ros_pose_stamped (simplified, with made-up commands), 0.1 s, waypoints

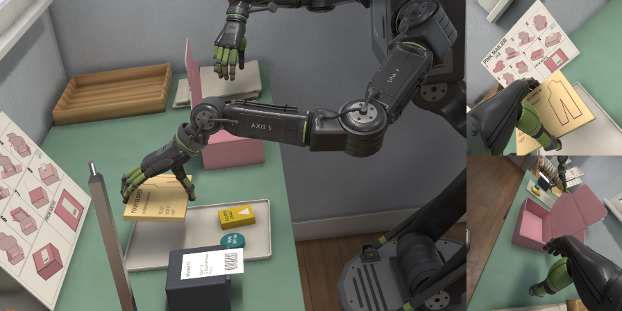R 477 -236 914, 11 3 -99, 34 94 7, 83, tips 15 -2 125, 21 96 126, 4 95 125, -13 96 122, -27 96 106. L 649 390 886, 14 1 -99, -99 4 -14, 96, tips 15 16 120, 21 -117 116, 4 -117 116, -12 -117 115, -29 -114 95. Base. Camera 416 1632 1598, 5 -89 -46, -99 1 -14
right_pose: {position: {x: 0.4766, y: -0.2359, z: 0.9144}, orientation: {x: 0.176, y: 0.983, z: 0.025, w: 0.051}}
right_gripper: {position: 0.0826}
right_thumb: {thumb_x: 0.0152, thumb_y: -0.0024, thumb_z: 0.1246}
right_index: {index_x: 0.0214, index_y: 0.0956, index_z: 0.1257}
right_middle: {middle_x: 0.0037, middle_y: 0.0949, middle_z: 0.1249}
right_ring: {ring_x: -0.0129, ring_y: 0.0961, ring_z: 0.1217}
right_little: {little_x: -0.0275, little_y: 0.0963, little_z: 0.1064}
left_pose: {position: {x: 0.6494, y: 0.3897, z: 0.8857}, orientation: {x: -0.690, y: 0.721, z: -0.045, w: 0.055}}
left_gripper: {position: 0.0960}
left_thumb: {thumb_x: 0.0149, thumb_y: 0.0162, thumb_z: 0.1200}
left_index: {index_x: 0.0210, index_y: -0.1170, index_z: 0.1156}
left_middle: {middle_x: 0.0041, middle_y: -0.1174, middle_z: 0.1164}
left_ring: {ring_x: -0.0123, ring_y: -0.1173, ring_z: 0.1150}
left_little: {little_x: -0.0285, little_y: -0.1137, little_z: 0.0947}
base: {forward: 0.0000, left: 0.0000, turn_left: 0.000}

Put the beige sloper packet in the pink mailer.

right_pose: {position: {x: 0.4753, y: -0.2364, z: 0.9146}, orientation: {x: 0.174, y: 0.983, z: 0.026, w: 0.051}}
right_thumb: {thumb_x: 0.0153, thumb_y: -0.0028, thumb_z: 0.1245}
right_index: {index_x: 0.0214, index_y: 0.0957, index_z: 0.1257}
right_middle: {middle_x: 0.0037, middle_y: 0.0943, middle_z: 0.1249}
right_ring: {ring_x: -0.0129, ring_y: 0.0960, ring_z: 0.1217}
right_little: {little_x: -0.0273, little_y: 0.0962, little_z: 0.1060}
left_pose: {position: {x: 0.6117, y: 0.3714, z: 0.8953}, orientation: {x: -0.689, y: 0.721, z: -0.045, w: 0.056}}
left_thumb: {thumb_x: 0.0129, thumb_y: -0.0127, thumb_z: 0.1260}
left_index: {index_x: 0.0206, index_y: -0.0965, index_z: 0.1217}
left_middle: {middle_x: 0.0038, middle_y: -0.1080, middle_z: 0.1192}
left_ring: {ring_x: -0.0118, ring_y: -0.1095, ring_z: 0.1177}
left_little: {little_x: -0.0286, little_y: -0.1137, little_z: 0.0947}
base: {forward: 0.0008, left: -0.0001, turn_left: 0.000}
